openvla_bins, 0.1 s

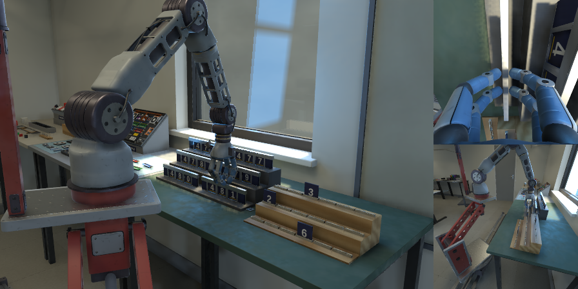R 24 134 1408, 0 97 22, 72 -16 68, 12, tips 19 -15 146, 18 13 145, -18 13 145, -18 -14 145. Base. Camera 516, 0 -98 -22

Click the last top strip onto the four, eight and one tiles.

125 115 125 128 123 126 67 128 125 128 128 131 128 128 131 128 128 125 128 128 128 128
